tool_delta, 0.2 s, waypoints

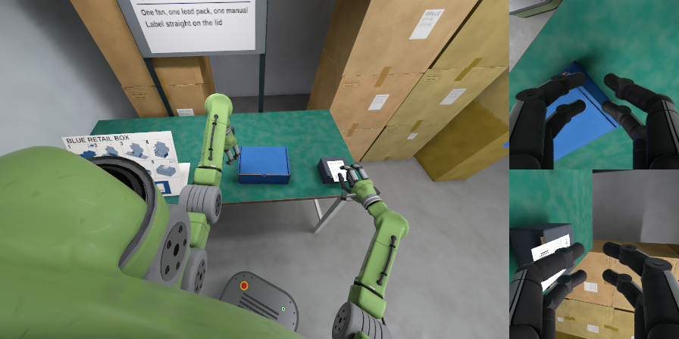R 370 621 433, -17 25 95, -4 -97 24, 20, tips 19 -18 146, 18 18 147, -18 18 147, -18 -17 146. L -114 620 507, 0 100 0, -76 0 66, 20, tips 18 18 146, 18 -18 146, -18 -18 146, -18 18 147. Base. Camera 788, 0 81 58, 100 0 0

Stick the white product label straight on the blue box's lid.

R500500500500500500501t500499500i500500500m500500500r500500500 L500500500500500500501t500500500i500500500m500500500r500500500 B491517465
